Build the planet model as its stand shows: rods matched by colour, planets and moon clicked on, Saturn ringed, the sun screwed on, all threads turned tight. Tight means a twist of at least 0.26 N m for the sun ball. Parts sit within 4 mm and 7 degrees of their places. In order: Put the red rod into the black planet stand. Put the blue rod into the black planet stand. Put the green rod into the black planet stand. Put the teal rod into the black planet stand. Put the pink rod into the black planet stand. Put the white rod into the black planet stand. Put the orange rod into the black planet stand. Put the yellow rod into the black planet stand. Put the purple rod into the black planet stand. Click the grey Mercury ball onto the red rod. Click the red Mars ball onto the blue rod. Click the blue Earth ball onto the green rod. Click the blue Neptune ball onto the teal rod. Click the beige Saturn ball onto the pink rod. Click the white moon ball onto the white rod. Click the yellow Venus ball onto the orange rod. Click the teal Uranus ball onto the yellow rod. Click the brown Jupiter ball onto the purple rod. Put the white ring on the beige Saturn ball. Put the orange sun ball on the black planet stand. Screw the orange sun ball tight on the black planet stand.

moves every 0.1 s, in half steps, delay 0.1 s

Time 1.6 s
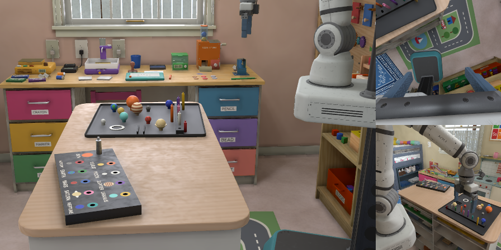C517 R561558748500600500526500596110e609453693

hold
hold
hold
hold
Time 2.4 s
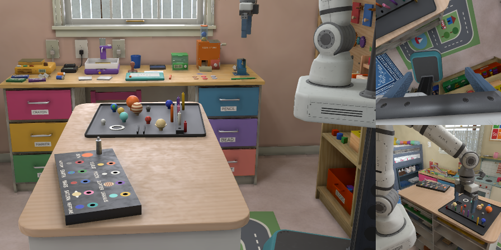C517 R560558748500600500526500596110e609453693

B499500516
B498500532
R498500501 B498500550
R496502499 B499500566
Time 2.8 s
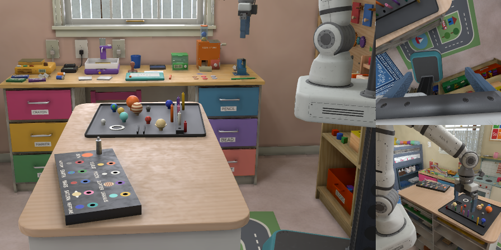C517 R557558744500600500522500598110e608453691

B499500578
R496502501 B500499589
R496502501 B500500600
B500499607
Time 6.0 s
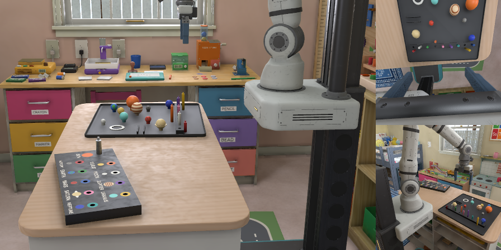C517 R497559703500600500492500600110e568452666

hold
hold
hold
R500502494 B500500500
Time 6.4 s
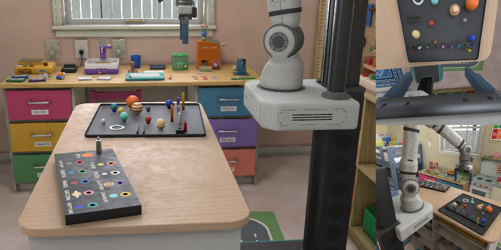C517 R497559703500600500492500600110e568452666

R501506487
R502526477500498500500
R502548467500496500460
R501570456500496500460
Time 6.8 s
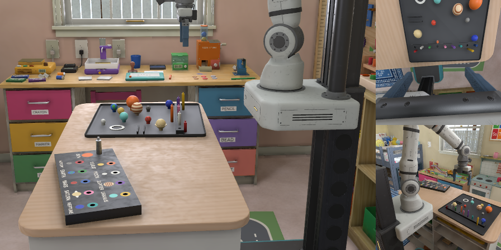C517 R498563698500600500491500600110e566452666

R501586450498494501460
R502594446498494501460
R503596448500494500460
R503596448500494500460
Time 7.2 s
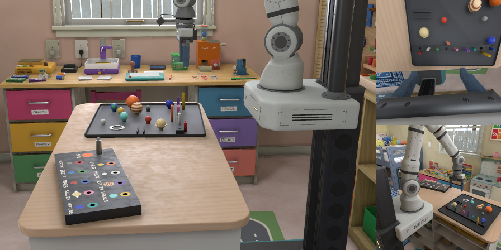C517 R498585686500600500486500599074e556455667

R503596448500494500460
R501596450501494502460
R503596450499494502466
R502594454498496501500
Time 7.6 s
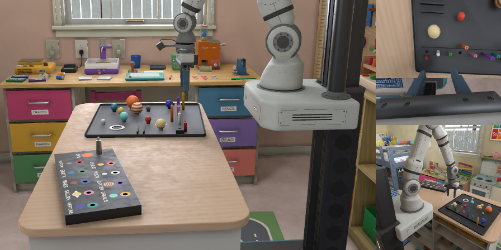C517 R499603677499600500482500598043e538461668

R501588458500496500500
R502574467
R502558477500498500500
R503540487
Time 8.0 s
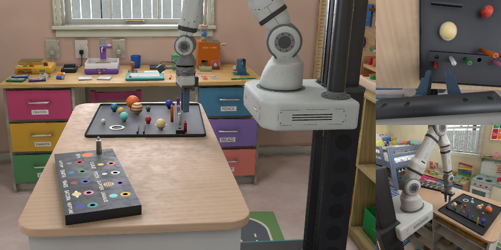C517 R499618669500600500480500598027e522471666

R500526494
R499514498
hold
hold
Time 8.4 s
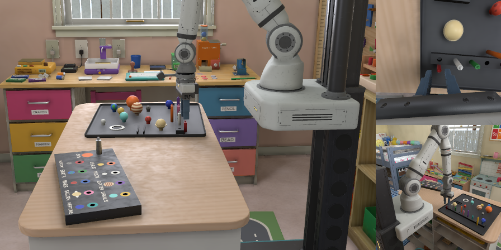C517 R499622669500600500480500598027e518473666

hold
R502512501500498500500
R502526501
R501534502
R498534501
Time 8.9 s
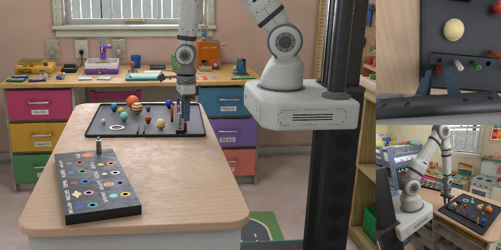C517 R499626669500600500479500598027e514476667

R500526500
R500516500500500500473
R500508500
hold
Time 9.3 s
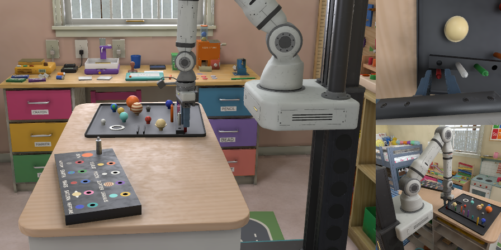C517 R499629669500600500479500598022e511480667

hold
hold
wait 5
R500500500
R500492500
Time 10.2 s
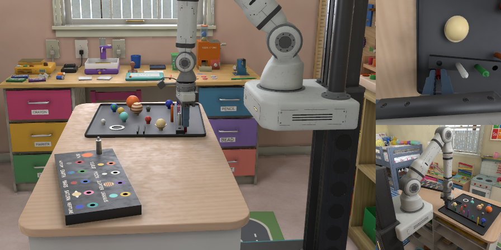C517 R499629669500600500479500598010e511479667

R497480497
R485468481
R469460463
R450460443
